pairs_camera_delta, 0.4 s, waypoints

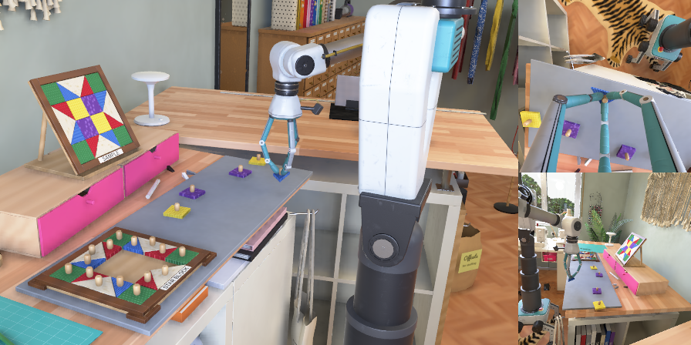R 59 -7 1424, -4 93 35, -62 25 -74, 7, tips 0 -9 199, 8 5 199, -10 5 199. Base. Camera 572, 4 -93 -36

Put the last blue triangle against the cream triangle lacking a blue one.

position x=-58 y=+29 z=-93 rotation rx=-0.4 ry=+9.9 rz=+3.7 grip=-7 thumb thumb_x=+0 thumb_y=+10 thumb_z=-3 index index_x=-12 index_y=-8 index_z=-5 middle middle_x=+12 middle_y=-7 middle_z=-5 | base forward=+0 left=+0 turn_left=+0.0
